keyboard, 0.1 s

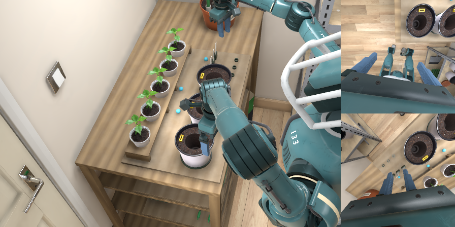R 109 995 1206, 5 100 -5, -71 0 -70, 28. L 31 936 650, 0 100 0, 51 0 86, 110. Base. Camera 2111, -9 78 62, 99 11 0

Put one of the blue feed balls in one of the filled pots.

B 3 -17 1.1
